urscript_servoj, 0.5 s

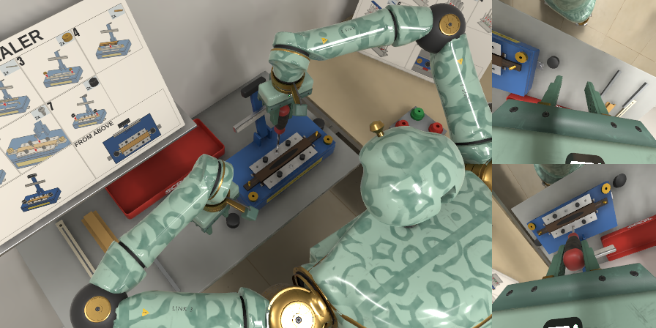R joints 137 13 -109 91 -84 97 -135, 465 -18 231, 0 2 -100, 9 100 2, 29. L joints 122 61 -98 136 -111 109 -124, 359 231 142, 1 0 -100, -28 96 0, 44. Torso joints 266. Base. Camera 1 392 1096, 41 -27 -87, -55 -83 1
servoj([2.3940, 0.2198, -1.8947, 1.5831, -1.4605, 1.6970, -2.3564]) # right
rq_move(188) # right
servoj([2.1212, 1.0620, -1.7131, 2.3750, -1.9410, 1.9076, -2.1675]) # left
rq_move(153) # left
set_torso([0.266])
set_base([0.000, 0.000, 0.0000])

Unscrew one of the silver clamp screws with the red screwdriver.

servoj([2.4073, 0.2166, -1.9024, 1.5857, -1.4559, 1.6890, -1.9240]) # right
rq_move(254) # right
set_base([0.000, 0.000, -0.0002])
